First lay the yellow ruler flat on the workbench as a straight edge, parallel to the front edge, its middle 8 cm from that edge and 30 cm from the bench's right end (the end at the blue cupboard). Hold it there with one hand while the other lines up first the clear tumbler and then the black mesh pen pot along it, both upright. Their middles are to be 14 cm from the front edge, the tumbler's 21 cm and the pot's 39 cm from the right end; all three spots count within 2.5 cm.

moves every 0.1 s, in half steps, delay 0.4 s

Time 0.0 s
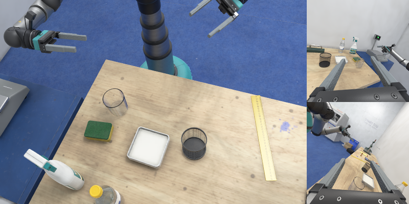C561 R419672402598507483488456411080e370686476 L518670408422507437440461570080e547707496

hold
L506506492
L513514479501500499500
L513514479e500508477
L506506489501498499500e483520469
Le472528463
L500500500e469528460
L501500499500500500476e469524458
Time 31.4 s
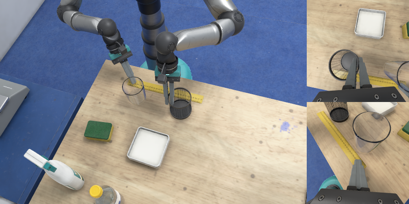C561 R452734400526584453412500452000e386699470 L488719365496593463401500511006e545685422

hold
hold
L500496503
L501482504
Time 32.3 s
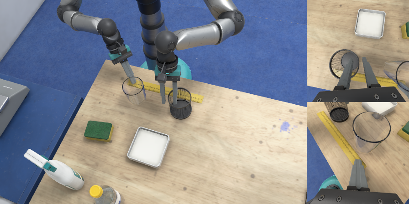C561 R452734400526584453412500452000e386699470 L489716366496593463401500511028e545683421

R496484504 L565440537500500500540e566438535
R486462508503500503540 L559452531501500501539
R466440514504500504540 L544466524
R443430517507500504540 L527480513
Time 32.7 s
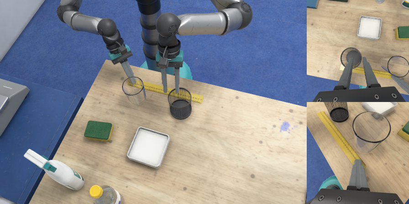C561 R452734400526584453412500452000e386699470 L494700371496593463401500510028e555669421

R426430517510500504540 L511490506
R421434517510500504540
R421438517508498506540
R429444514508498506532
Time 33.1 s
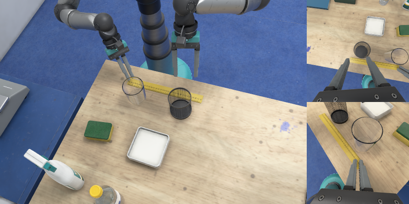C561 R447725402524586455412500452016e381694469 L506691377495593463401499511062e564661428

R449460508
R469476506
R486490503
hold
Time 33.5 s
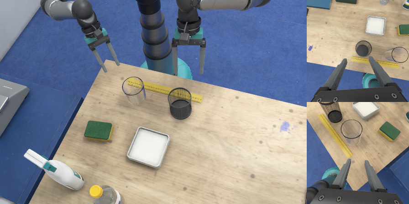C561 R430711406521589460413500452052e371684471 L506690377495593463401499511070e565660428

hold
R500500500
hold
hold
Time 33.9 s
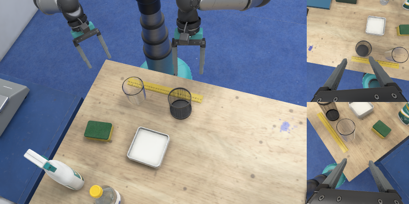C561 R424706407521590462413500452070e369681473 L506690377495593463401499511070e564660428

hold
hold
hold
hold
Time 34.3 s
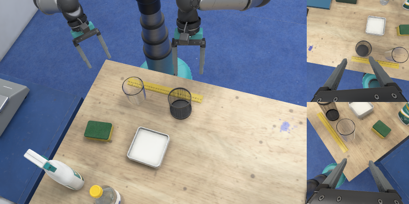C561 R424706407521590462413500452070e369681473 L506690377495593463401499511070e564660428

hold
hold
hold
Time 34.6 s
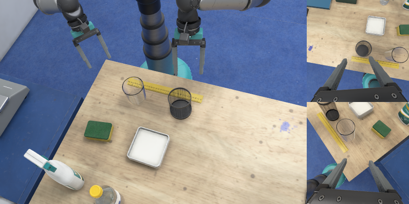C561 R424706407521590462413500452070e369681473 L506690377495593463401499511070e564660428

hold
hold
hold
hold
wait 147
done
